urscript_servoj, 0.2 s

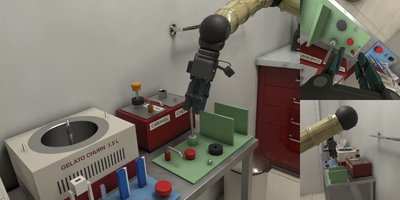R joints 118 17 81 117 101 66 -95, 555 187 190, 18 23 -96, -25 95 18, 40. Torso joints 475. Camera 117 805 496, 67 -65 -34, -72 -69 -10
servoj([2.0605, 0.2993, 1.4083, 2.0400, 1.7673, 1.1502, -1.6550])
rq_move(165)
set_torso([0.475])

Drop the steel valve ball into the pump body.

servoj([2.0418, 0.2469, 1.3918, 2.1088, 1.6565, 1.1208, -1.8620])
